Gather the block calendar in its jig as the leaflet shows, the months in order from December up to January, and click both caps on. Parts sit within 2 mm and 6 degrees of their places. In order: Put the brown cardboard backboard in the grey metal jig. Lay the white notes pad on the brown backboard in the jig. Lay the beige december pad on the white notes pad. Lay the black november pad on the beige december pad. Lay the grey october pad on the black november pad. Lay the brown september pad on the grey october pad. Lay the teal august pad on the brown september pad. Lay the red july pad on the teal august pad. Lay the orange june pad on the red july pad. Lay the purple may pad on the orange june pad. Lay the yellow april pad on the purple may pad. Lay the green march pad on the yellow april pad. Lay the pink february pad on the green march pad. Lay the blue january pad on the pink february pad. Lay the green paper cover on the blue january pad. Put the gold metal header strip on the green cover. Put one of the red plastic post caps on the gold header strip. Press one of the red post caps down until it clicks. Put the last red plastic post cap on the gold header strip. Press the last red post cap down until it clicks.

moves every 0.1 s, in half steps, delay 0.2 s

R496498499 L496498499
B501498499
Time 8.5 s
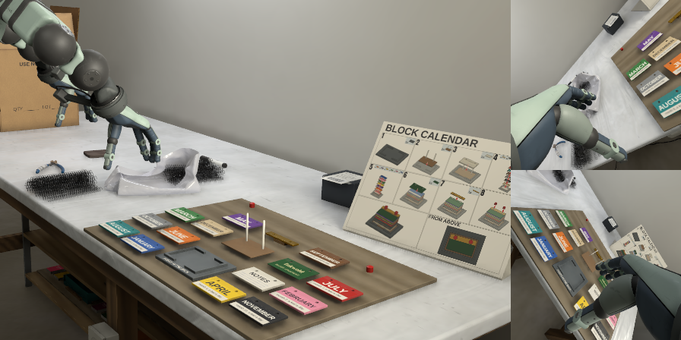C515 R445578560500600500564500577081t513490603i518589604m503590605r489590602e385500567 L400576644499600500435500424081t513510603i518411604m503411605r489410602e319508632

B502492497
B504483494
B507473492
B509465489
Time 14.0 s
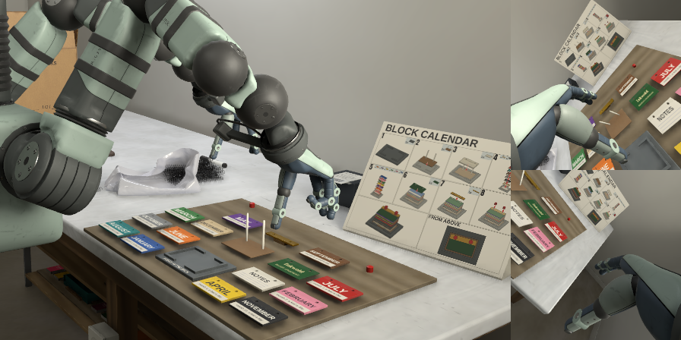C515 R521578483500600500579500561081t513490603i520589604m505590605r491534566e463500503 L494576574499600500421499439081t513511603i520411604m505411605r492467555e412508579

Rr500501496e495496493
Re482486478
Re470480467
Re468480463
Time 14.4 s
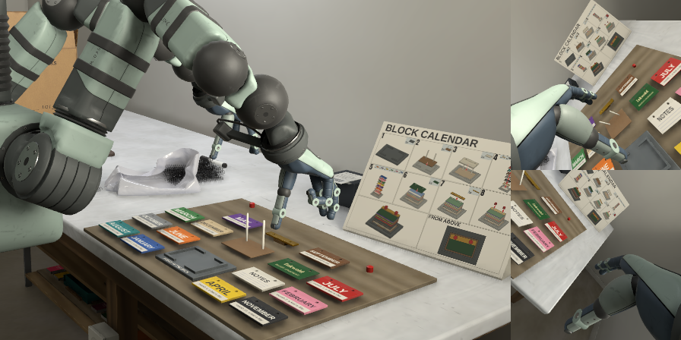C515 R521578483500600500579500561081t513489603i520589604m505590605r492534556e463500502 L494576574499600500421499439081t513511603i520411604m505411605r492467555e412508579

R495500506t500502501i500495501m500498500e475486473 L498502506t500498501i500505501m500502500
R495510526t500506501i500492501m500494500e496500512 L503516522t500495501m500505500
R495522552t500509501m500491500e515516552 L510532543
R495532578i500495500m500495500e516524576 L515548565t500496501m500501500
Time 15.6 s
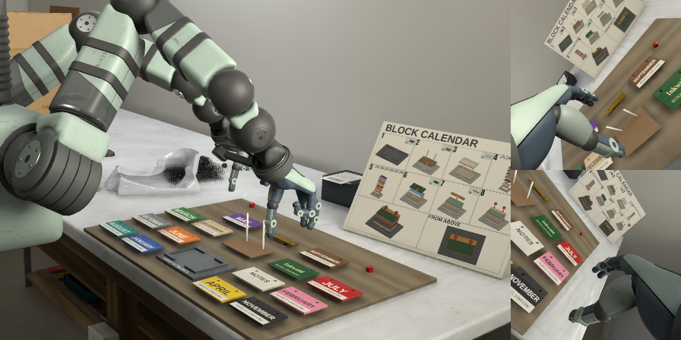C515 R519595520500600500579500561067t513500604i520579605m505579605r492534556e455505523 L502602603500600500421500439077t513505604i520416605m505416605r492467555e420522596

Re500500503 L496514502501500498500
R498496496501502498500
R498496499
hold
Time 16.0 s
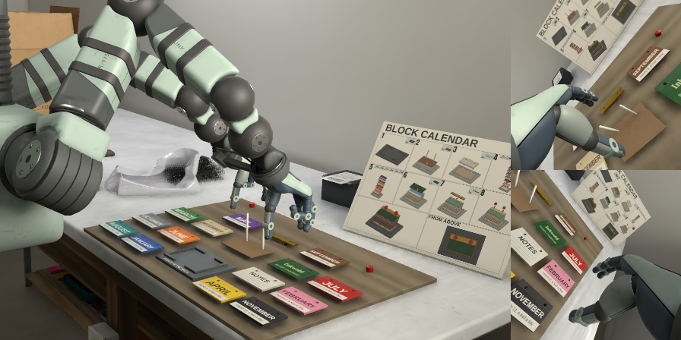C515 R518598527500600500579500561067t513500604i519579605m505579605r492534556e453506526 L503611606501600500421501439077t513505604i520416605m505416605r492467555e422528599

L499500502
hold
R496498499
L496498499
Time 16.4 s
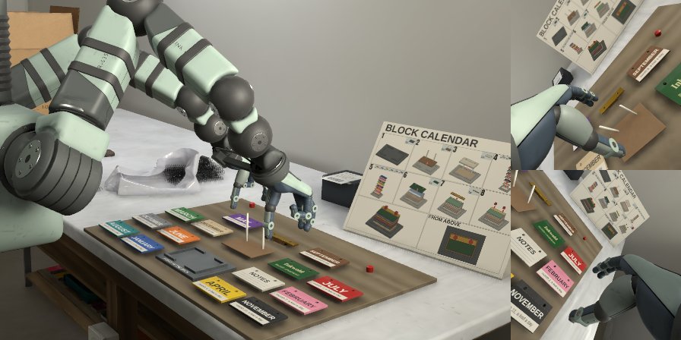C515 R518598527500600501579499561067t513500604i519579605m505579605r492534556e453506526 L503611606501600501421501439077t513505604i520416605m505416605r492467555e423528599

hold
hold
hold
Re502488481
Re501472453
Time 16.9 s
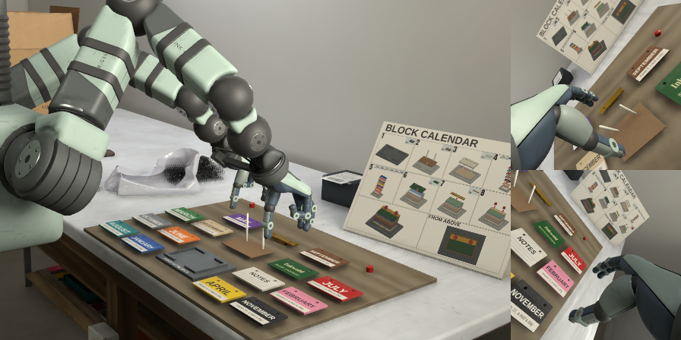C515 R518598527501600501579499561067t513500604i519579605m505579605r492534556e453506526 L503611606501600501421501439077t513505604i520416605m505416605r492467555e423528599

R497498498e503464434
Re508468428
Re511472425
Re514478424
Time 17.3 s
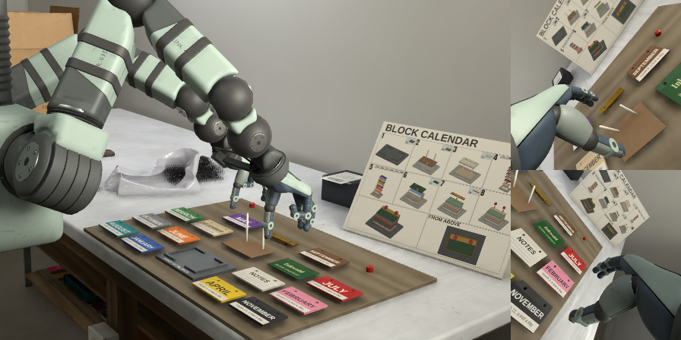C515 R518598527501600501579499561067t513500604i519579605m505579605r492534556e453502517 L503611606501600501421501439077t513505604i520416605m505416605r492467555e423528599

Re516486424
R496500505e519492431
R495508519e519502469 L498506499
R495518539 L501514498
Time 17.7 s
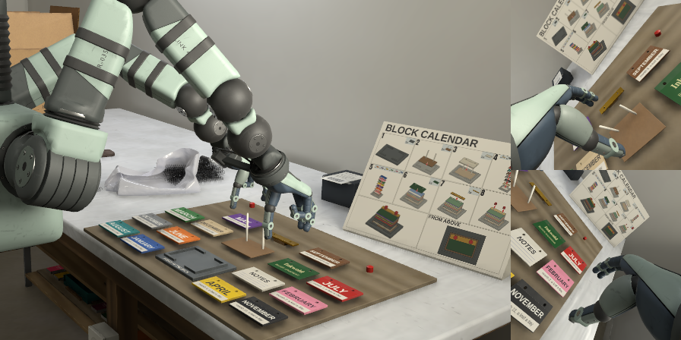C515 R518598527501600501579499561067t513500604i519579605m505579605r492534556e455496501 L503611606501600501421501439077t513505604i520416605m505416605r492467555e423528599

R495528565 L502524501
R496536583498498499500 L500524503
R495546585 L497516500
R495556578
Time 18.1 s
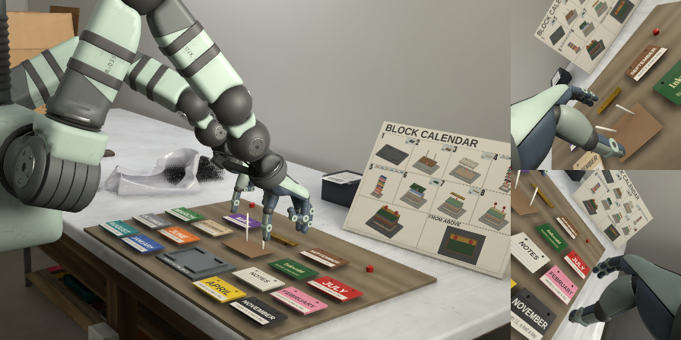C515 R518602534501600501579499561067t513500604i519579605m505579605r492534556e458498502 L504614606501600501421501439077t513505604i520416605m505416605r492467555e424530599

R496568558
R497576536
R498568516
R498550506
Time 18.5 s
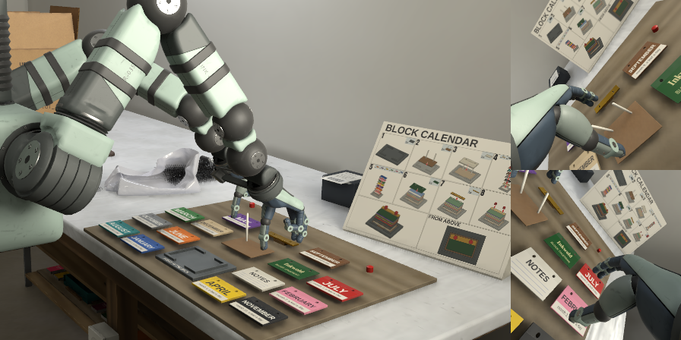C515 R517612549501600500579499562067t513500604i519579605m505579605r492534556e464506517 L504616606501600500421501439077t513505604i520416605m505416605r492467555e424531599

R497526500
hold
hold
R498498499 L497498500
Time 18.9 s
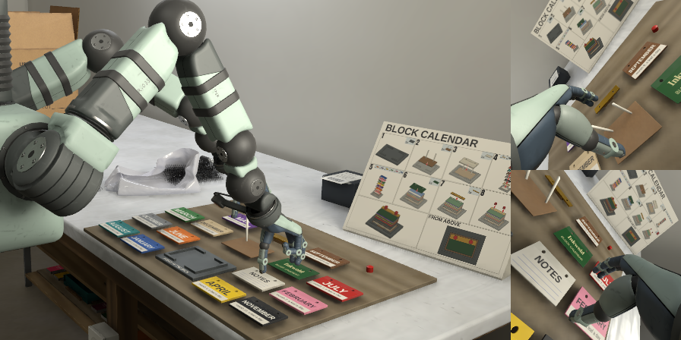C515 R517625553501600500579499562067t513500604i519579605m505579605r492534556e470513522 L504616606501600501421501439077t513505604i520416605m505416605r492467555e424531599

L499502502
L499524502
L499550502500502503500
L497568500
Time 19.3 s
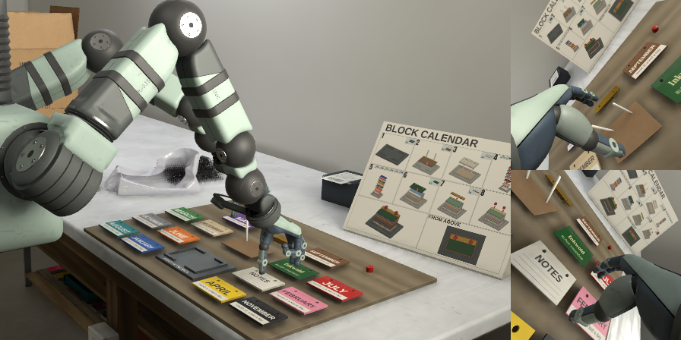C515 R517625552501600500579499562067t513500604i519579605m505579605r492534556e470514522 L504616606501600501421501439077t513505604i520416605m505416605r492467555e424531599

L498574499
L498566499
L498554499
L497538500
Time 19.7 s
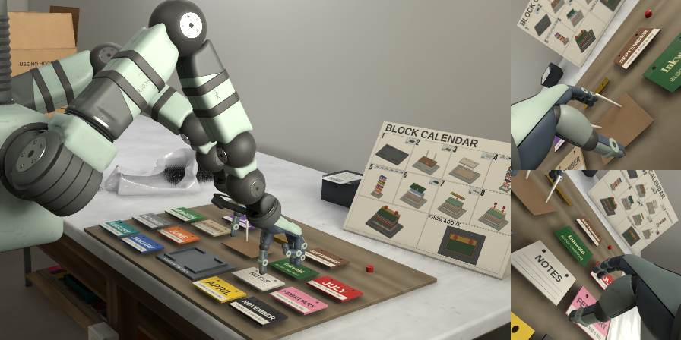C515 R517625552501600500579499562067t513500604i519579605m505579605r492534556e470514522 L504629606499600501420500440077t513505604i520416605m505416605r492467555e428539600

L497524500
L497510500
L497502500
hold
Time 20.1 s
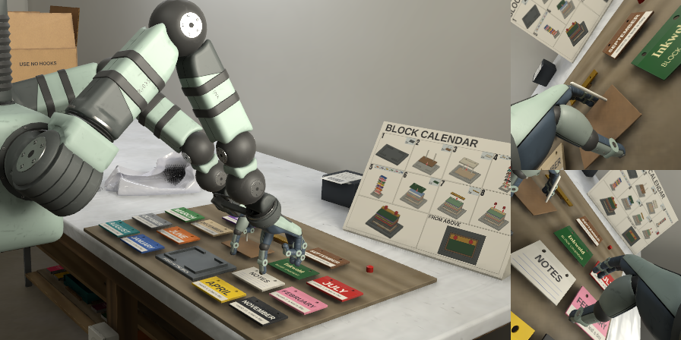C515 R517625552501600500579499562067t513500604i519579605m505579605r492534556e470514522 L504638606500600501420500440077t513505604i520416605m505416605r492467555e431545600

hold
L497496500t500495500i500504500m500504500
L497492500t500494500i500505500m500505500
L497490500t500494500i500505500m500505500
Lt500494500i500505500m500505500
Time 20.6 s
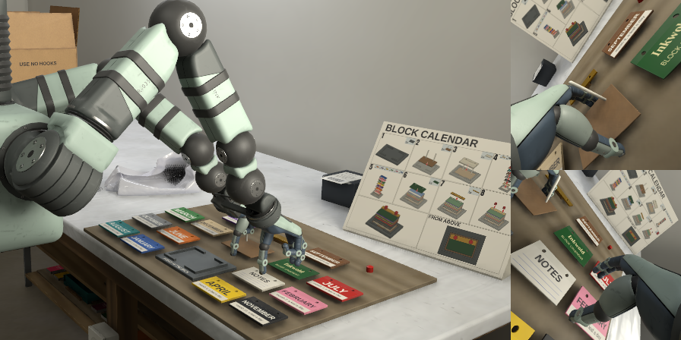C515 R517625552501600500579499562067t513500604i519579605m505579605r492534556e470514522 L504638606500600501420500440073t513503604i520418605m505417605r492467555e431545600

Lt500497500i500505500m500505500
Lt500499500i500499500m500505500
Lt500494500i500501500m500501500
Lt500488501i500503501m500502500r500499498
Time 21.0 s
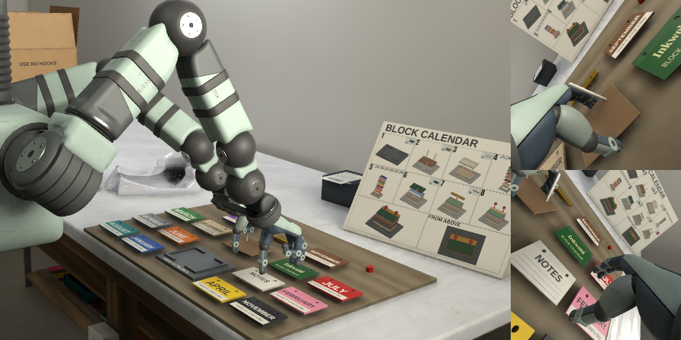C515 R517625552501600500579499562067t513500604i519579605m505579605r492534556e470514522 L504637606500600501420500440065t513500604i520422605m505422605r492467555e430544600

Lt500486501i500506501m500503500r500500497
Lm500505500
L498496499i500507500m500507500r500500498
L496480499r500500498
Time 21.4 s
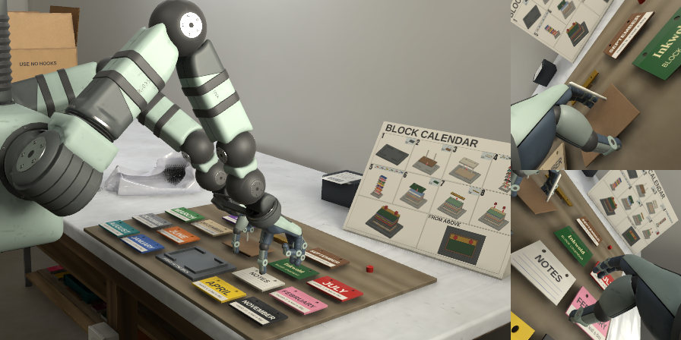C515 R517625552501600500579499562067t513500604i519579605m505579605r492534556e470514522 L504637606500600501420500440064t513498604i520421606m505421605r492466554e430544600

L488462496r500500498
L464460484
L438470469m500505500r500500498
L422484464501498498500
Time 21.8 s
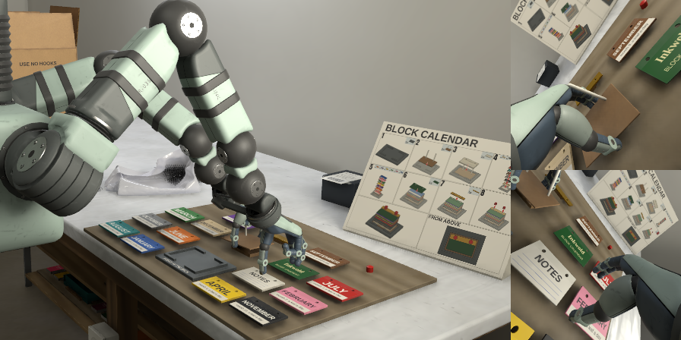C515 R517625552501600500579499562067t513500604i519579605m505579605r492534556e470514522 L502632605500600501420500440064t513498605i520422605m505422605r492466551e429541600

L414494461
L416504462r500499498e483480509
L421508461
L437508471
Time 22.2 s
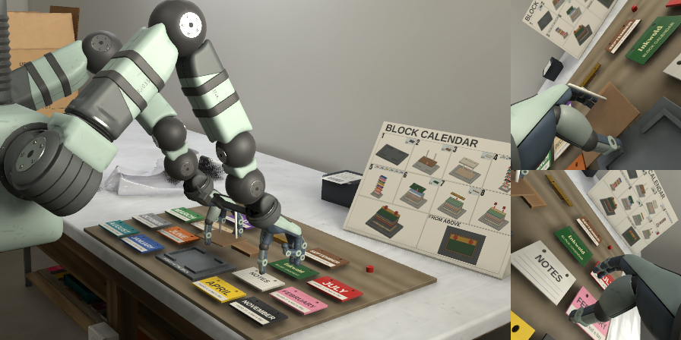C515 R517625552501600500579499562067t513500604i519579605m505579605r492534556e470514522 L486630598501600501421502439064t513498605i520422605m505422605r492466549e424532601

L456506478
L476504489t501488500i499506501r500499499
hold
hold
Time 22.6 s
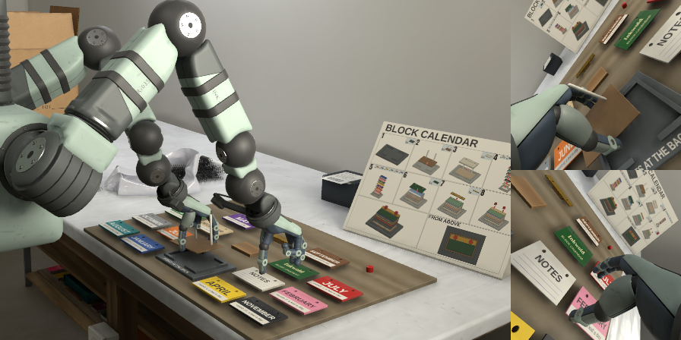C515 R517625552501600500579499562067t513500604i519579605m505579605r492534556e470514522 L475631593501600501421501439064t513498605i520422605m505422605r492465548e422529601

hold
L498504476507500513500
L499508453513500525500
L504510452511500521500
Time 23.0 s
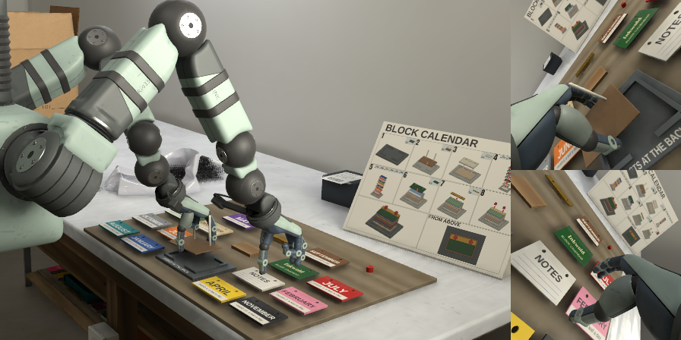C515 R517625552501600500579499562067t513500604i519579605m505579605r492534556e470514522 L474632592500600502421501439064t513498605i520422606m505422605r492464547e422529601

L507510472506500512500
L505512491501500506500
L500512500
L500506500e505514507
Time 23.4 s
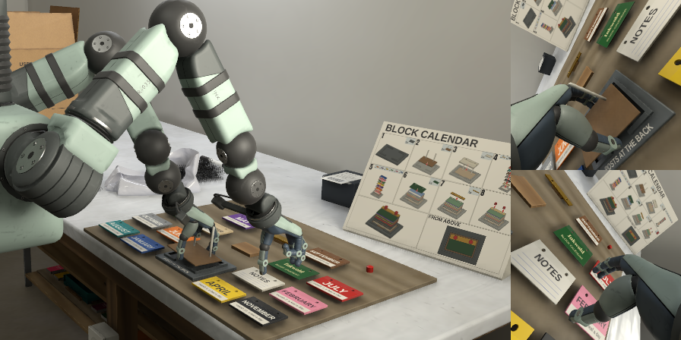C515 R517625552501600501579499562067t513500604i519579605m505579605r492534556e470514522 L475634584486599508421494439064t513498605i520422606m505422605r492464547e428531590

L501500496t500491500i500505500m500504500e504514511
L501502496498500496500t500497500i500501500m500501500
L498502499497500495500t500501500i500499500m500499500
L496500499497500495500
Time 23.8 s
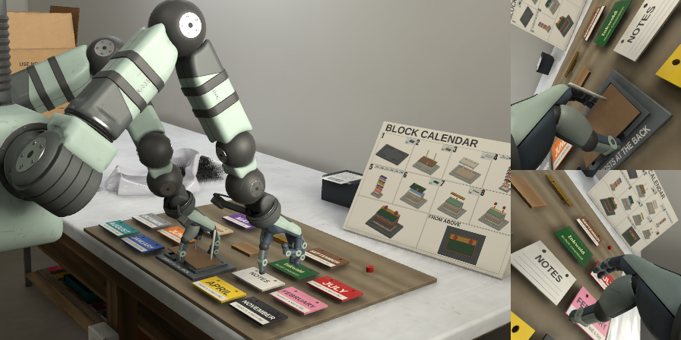C515 R517625552501600500579499562067t513500604i519579605m505579605r492534556e470514522 L475635584486599508421494439064t513498605i520422606m505422605r492464547e429533591

L497500500i501498500m500499500
Lt501500500m500499500
L499500502498500499500t500503500i500496500m500497500
L501500506494502488500t500504500i500494500m500496500
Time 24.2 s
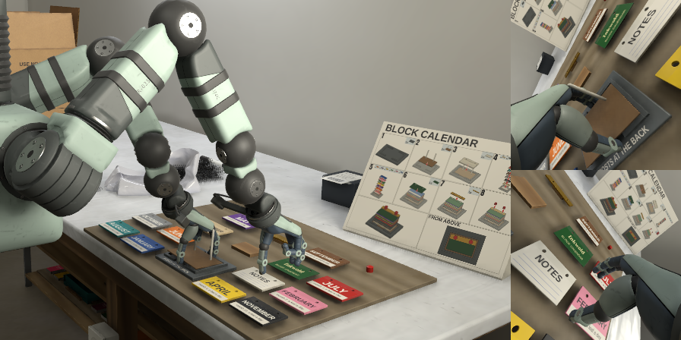C515 R517625552501600500579499562067t513500604i519579605m505579605r492534556e470514522 L475635584489599506421495439067t513500604i519421606m505420605r492464547e429534592

L503500510490502480500t500503500m500497500
L504498511492500484500m500499500
L505498509496500492500t500501500i500502500r500501502
Lr500501504
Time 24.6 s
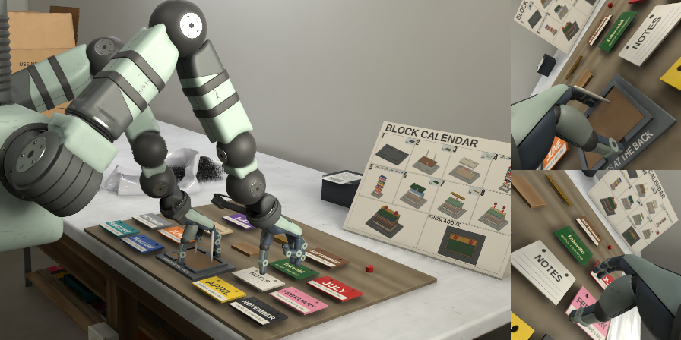C515 R517625552501600500579499562067t513500604i519579605m505579605r492534556e470514522 L476636585497600502420499440075t513504604i520415605m505417605r492464547e428534596

Lr500501504
Lr500501503
hold
L497494500r500500501
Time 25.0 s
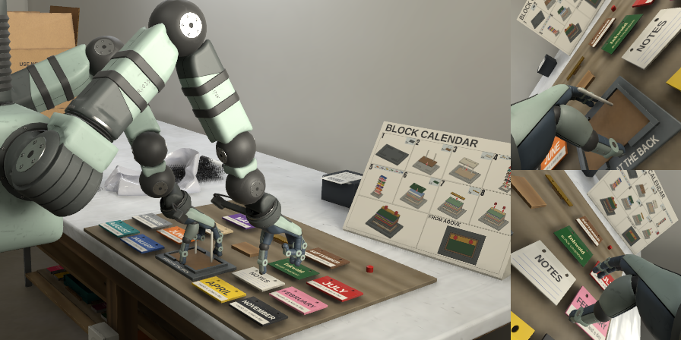C515 R517625552501600500579499562067t513500604i519579605m505579605r492534556e470514522 L478635586500600501420501440075t513505604i520417606m505417605r492466551e427534598

L498470499t500499501
L498442499t500497501i500501500m500501500r500500504
L498416506t500495500i500504500m500504500
R494498501 L498408516t500496500i500501500m500502500r500500502
R484504518 L501430551t500502499r500500501
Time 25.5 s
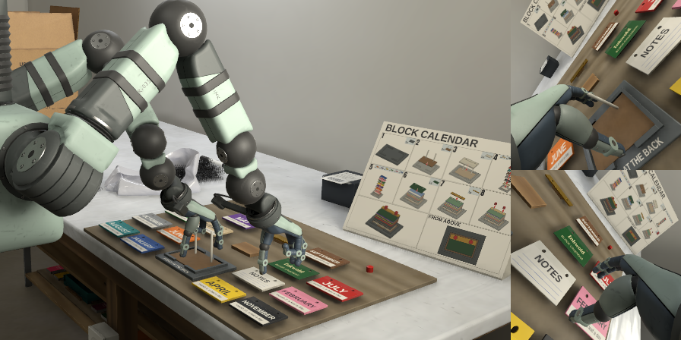C515 R517625552501600500579499562067t513500604i519579605m505579605r492534556e470514522 L478630586500600501420501440075t513504605i520417606m505417605r492466552e424529598

R469510537500502497500 L505466585t500500499i500501500m500502500
R458518554 L506496609t500498500i500501500m500501500e463514570
R452520559498502499500e482518536 L505512611t500493501i500503500m500503500r500500498e469528569
R461524546498502499500e505518517 L504522605t500499500i500501500m500501500r500500501
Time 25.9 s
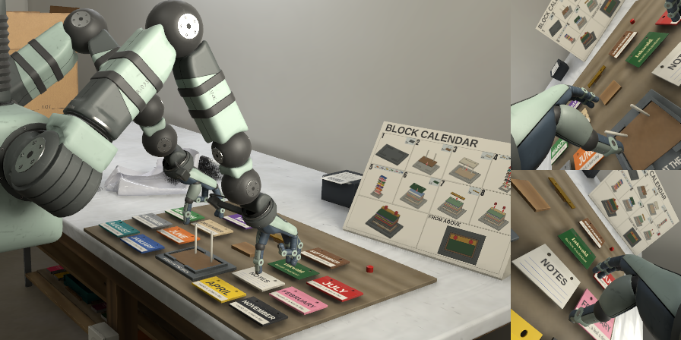C515 R514626556501600501579499561067t513500604i519579605m505579605r492534556e468514526 L479616596500600501420501440070t513502605i520419606m505420605r492466555e414521604

R473528527e518524509 L506526603r500500501
R490532510e521528512 L506528599r500500501
R496534502t500502500i501499500m500498500 L505528598501498498500
R498526499t500505500i501495500m500495500 L504524579
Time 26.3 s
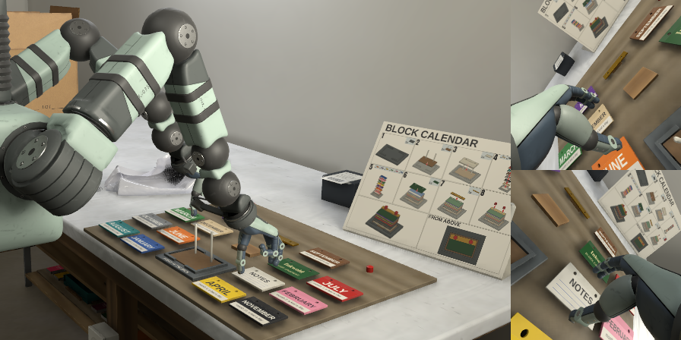C515 R507631565502600499580499560067t513500604i519579605m505579605r492534556e467518531 L480620619500600501420500440065t513499605i519421606m505422605r492466555e408527617

R498514499t500505500 L502516555
Rt500505500i500495500m500495500 L501506528
Rt500505500i500495500m500495500 L499500507
Rt500505500i500495500m500495500
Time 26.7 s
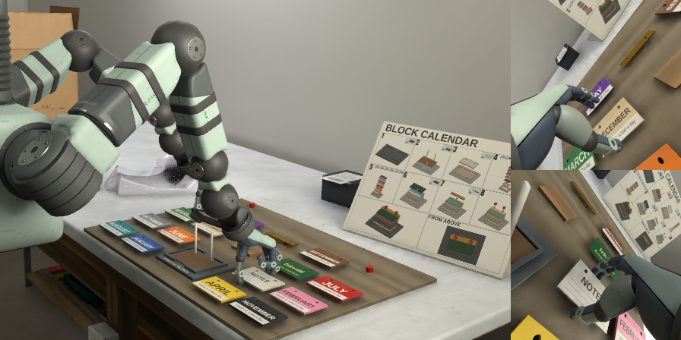C515 R506637566502600500580499560060t513503604i520575605m505575605r492534556e469522533 L481625636500600501421501439066t513500604i519421606m505422605r492466555e406533623

Rt500502500i500499500m500499500
Rt500506500i499498500m500498500r500500499
Rt500508500r500500497
Ri499497500m500497499 L498498496
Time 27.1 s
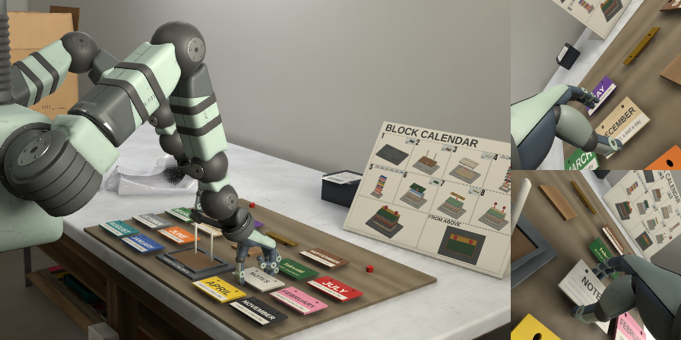C515 R506637566502600500580498560056t513504604i520573605m505573605r492534556e469523533 L481626637500600501421501439066t513500604i519421606m505422605r492466555e406533624

Rt500508500m500496499 L499498494
Ri500496500r500500498
Rr500500498
hold
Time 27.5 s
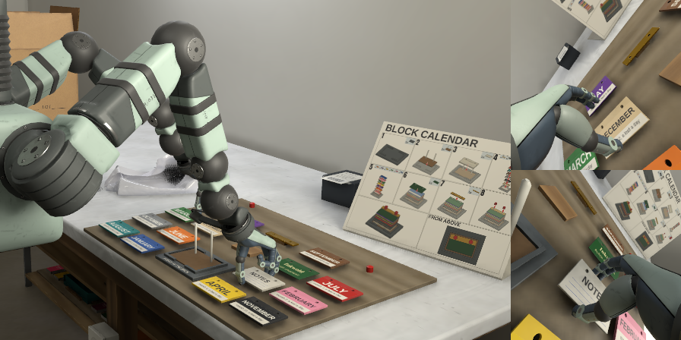C515 R506637566502600500580498560055t513506604i520573605m505573605r492534553e469523533 L481626637500600501421501439066t513500604i519421606m505422605r492466555e406533624

Rr500500498
R497486500
R494464501
R482442506r500501499
R462430519e469450471
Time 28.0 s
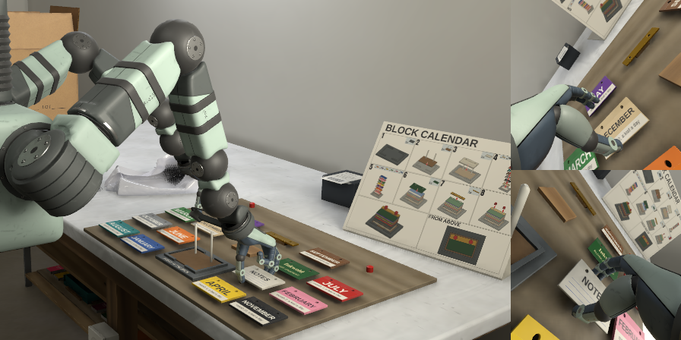C515 R506636566502600500580498560055t513506604i520573605m505573605r492534550e469522533 L481626637500600501421501439066t513500604i519421606m505422605r492466555e406533624

R443428531e460452474
R430432537502498501500e456458478
R423448544e459472491
R419470546e478492503
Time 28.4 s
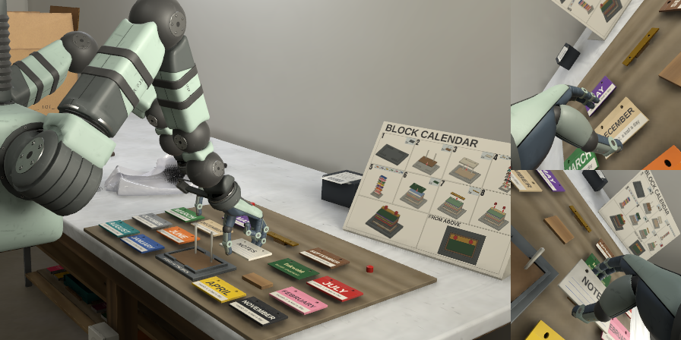C515 R499623570502600500580498560055t513506604i520573605m505573605r492535549e462512528 L481626637500600501421501439066t513500604i519421606m505422605r492466555e406533624

R424488542e494506511
R440496534e505512514
R463498522e506512512
R482500506e505508507
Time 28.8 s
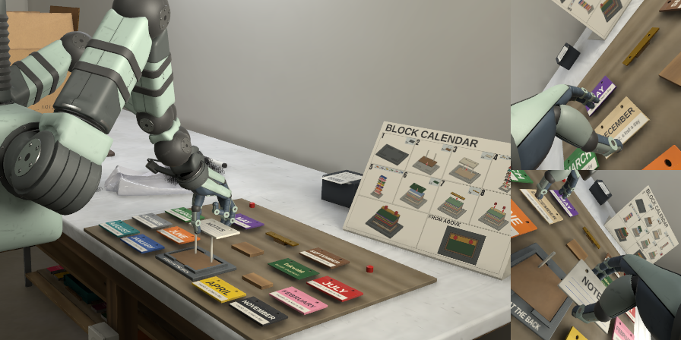C515 R481616580502600500579498561055t513506604i520573605m505573605r492535549e455508527 L481626637500600501421501439066t513500604i519421606m505422605r492466555e406533624

Re503504502
R500498497500500500500
hold
hold
R485500516e506512512
